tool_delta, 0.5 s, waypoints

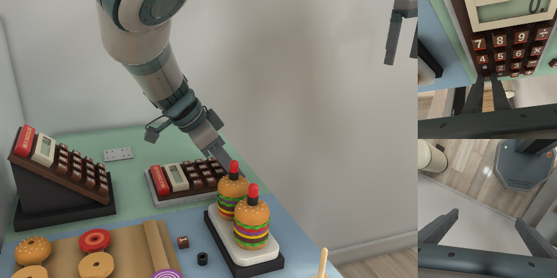R 573 259 1114, 0 100 0, -81 0 -58, 128. L 59 425 723, 54 82 17, -29 0 96, 17. Base. Camera 460, 0 43 90, 100 0 0

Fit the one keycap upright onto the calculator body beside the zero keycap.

R500500500500500500500 L498500496500501500512 B500500500
